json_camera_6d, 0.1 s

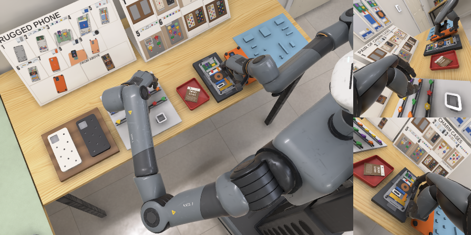R 207 -152 1232, 3 38 92, -55 -77 33, 10, tips 17 28 107, 26 64 109, 6 44 75, -13 41 66. L -94 -97 1171, 15 24 96, -37 91 -17, 21, tips 17 -28 123, 25 -66 125, 6 -65 125, -14 -66 121. Base. Camera 1147, -3 -38 -93
{"right": {"position": [0.207, -0.152, 1.232], "rotation": [-0.836, 0.516, -0.188, -0.548, -0.768, 0.330], "gripper": 0.010, "thumb": [0.017, 0.028, 0.107], "index": [0.026, 0.064, 0.109], "middle": [0.006, 0.044, 0.075], "ring": [-0.013, 0.041, 0.066]}, "left": {"position": [-0.094, -0.097, 1.171], "rotation": [0.915, 0.332, -0.228, -0.373, 0.912, -0.172], "gripper": 0.021, "thumb": [0.017, -0.028, 0.123], "index": [0.025, -0.066, 0.125], "middle": [0.006, -0.065, 0.125], "ring": [-0.014, -0.066, 0.121]}, "base": [0.000, 0.000, 0.000]}

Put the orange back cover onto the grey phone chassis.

{"right": {"position": [0.213, -0.159, 1.234], "rotation": [-0.740, 0.629, -0.238, -0.672, -0.678, 0.298], "gripper": 0.010, "thumb": [0.017, 0.027, 0.107], "index": [0.026, 0.064, 0.109], "middle": [0.006, 0.044, 0.075], "ring": [-0.013, 0.041, 0.066]}, "left": {"position": [-0.094, -0.097, 1.170], "rotation": [0.915, 0.332, -0.227, -0.373, 0.912, -0.172], "gripper": 0.021, "thumb": [0.017, -0.029, 0.123], "index": [0.025, -0.066, 0.125], "middle": [0.006, -0.065, 0.125], "ring": [-0.015, -0.066, 0.121]}, "base": [0.000, 0.000, 0.000]}
